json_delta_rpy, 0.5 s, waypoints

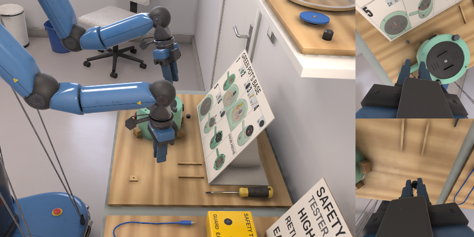R 598 -131 92, 2 0 -100, 50 -86 1, 15. L 582 196 169, 26 -14 -95, -48 -88 0, 24. Base. Camera 710 -992 870, -6 81 -59, 99 13 7

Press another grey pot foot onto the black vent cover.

{"right": {"position": {"x": -60.8, "y": 135.9, "z": 69.4}, "rotation": {"roll": 0.7, "pitch": 0.1, "yaw": 15.5}, "grip": 0.00}, "left": {"position": {"x": 70.3, "y": 3.6, "z": -99.7}, "rotation": {"roll": -1.4, "pitch": -1.4, "yaw": -28.0}}, "base": {"forward": 0.2, "left": -0.1, "turn_left": 0.0}}
